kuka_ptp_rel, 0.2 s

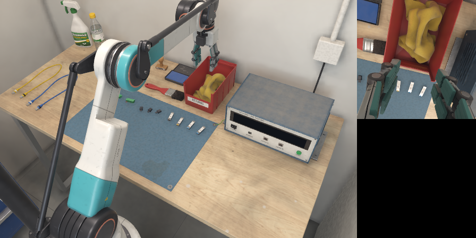R joints -5 41 99 0 89 4, 789 63 237, 1 1 -100, 2 -100 -1, 61. Torso joints 112. Camera -103 -418 976, 56 40 -73, 53 -85 -6

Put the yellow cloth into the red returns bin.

PTP_REL {A1 0.00, A2 -2.39, A3 0.76, A4 0.00, A5 0.02, A6 0.00}
